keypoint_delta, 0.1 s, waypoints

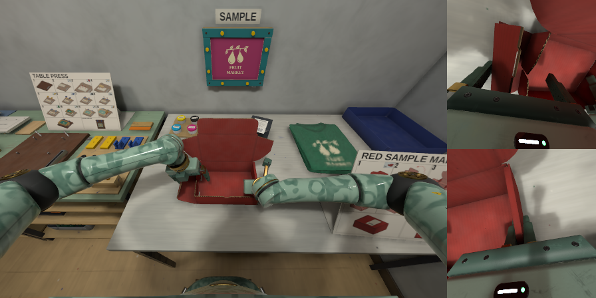R 128 547 316, 2 82 57, 100 -1 -1, 9. L -121 522 323, 20 97 11, 98 -20 -2, 110. Base. Head 0 47. Camera 1376, 0 73 69, 100 0 0

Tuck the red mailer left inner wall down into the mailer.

R497501500506497504497497505 L493474501552438493589509502 B500500500 E496498
